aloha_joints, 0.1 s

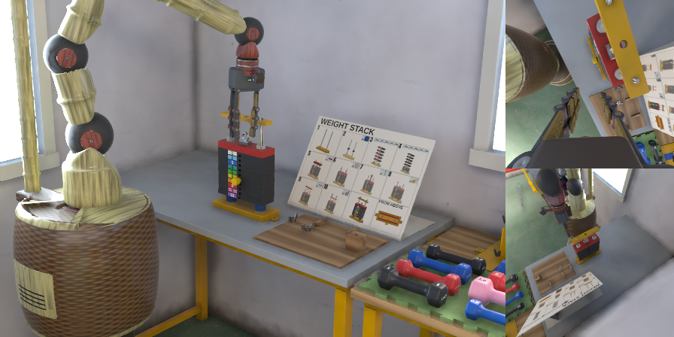R joints 36 -13 30 100 0 65 -101, 378 -256 1008, -4 2 -100, 91 -42 -5, 43. Torso joints 91. Base. Camera -1257 -1561 1562, 75 58 -30, 62 -79 1
[0.633, -0.221, 0.529, 1.746, -0.006, 1.136, -1.768, 0.32, 0.091, 0.000, 0.000, 0.000]

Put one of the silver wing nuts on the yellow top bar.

[0.721, -0.141, 0.567, 1.710, -0.002, 1.038, -1.578, 0.32, 0.091, 0.000, 0.000, 0.000]
